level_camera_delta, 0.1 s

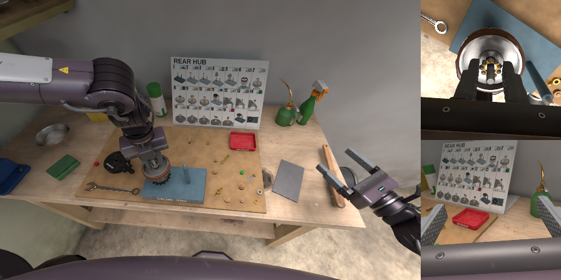R 359 408 258, -44 0 90, 90 0 44, 110. L -175 445 276, -1 100 1, 93 1 36, 27. Base. Camera 622, 0 78 63, 100 0 0

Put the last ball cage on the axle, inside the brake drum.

R500500500 L500514500500500500497 B500500500
